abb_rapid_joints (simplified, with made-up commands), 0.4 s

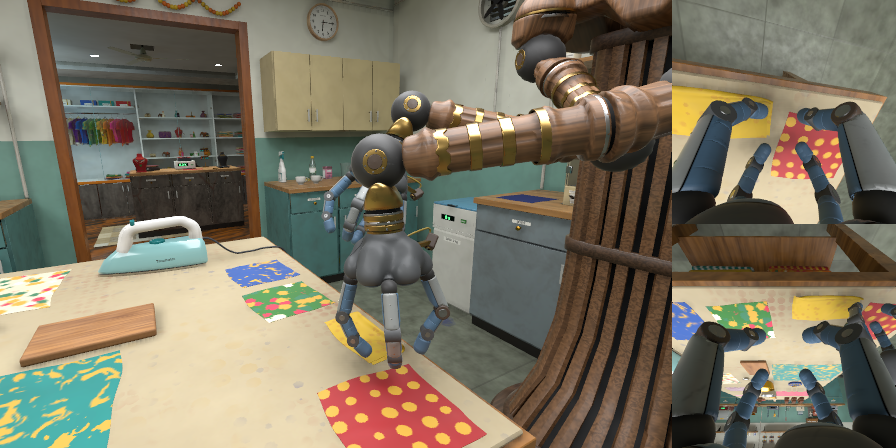R joints -63 58 85 108 -41 -80 -84, 773 -147 1023, 50 0 -86, 61 71 36, 77, tips 0 -48 178, 49 0 179, 0 48 179, -48 0 179. L joints 9 67 -82 51 63 -87 8, 821 56 899, -2 13 -99, -82 57 9, 64, tips 0 39 179, 46 2 181, -1 -44 180, -39 0 179. Torso joints 452. Camera 1134 461 1211, -46 -86 -23, -88 47 -2
T_ROB_R: MoveAbsJ [-63.4,58.1,85.3,107.9,-40.9,-79.5,-84.2], v10, fine, tool0;
T_ROB_R: g_MoveTo 76.7;
T_ROB_R: Set_thumb [0.0,-48.1,178.5];
T_ROB_R: Set_index [48.6,0.1,179.2];
T_ROB_R: Set_middle [0.2,48.1,178.8];
T_ROB_R: Set_ring [-48.2,-0.3,179.0];
T_ROB_L: MoveAbsJ [9.0,67.1,-82.4,51.2,62.7,-87.1,8.0], v10, fine, tool0;
T_ROB_L: g_MoveTo 63.8;
T_ROB_L: Set_thumb [0.0,39.4,178.9];
T_ROB_L: Set_index [46.2,2.1,180.6];
T_ROB_L: Set_middle [-1.0,-44.0,180.1];
T_ROB_L: Set_ring [-39.3,-0.3,179.1];
Set_torso [452.0];

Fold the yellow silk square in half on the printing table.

T_ROB_R: MoveAbsJ [-63.5,58.0,85.4,107.8,-40.8,-79.4,-84.2], v10, fine, tool0;
T_ROB_R: g_MoveTo 77.1;
T_ROB_R: Set_thumb [0.0,-48.8,178.3];
T_ROB_R: Set_index [48.5,0.1,179.2];
T_ROB_R: Set_middle [0.4,48.4,178.7];
T_ROB_R: Set_ring [-49.1,-0.4,179.0];
T_ROB_L: MoveAbsJ [17.3,69.0,-85.5,71.2,58.6,-89.5,19.5], v200, fine, tool0;
T_ROB_L: g_MoveTo 58.6;
T_ROB_L: Set_thumb [0.0,39.6,178.9];
T_ROB_L: Set_index [40.2,0.1,179.6];
T_ROB_L: Set_middle [0.0,-38.9,179.1];
T_ROB_L: Set_ring [-39.5,-0.3,179.1];
Set_torso [454.0];
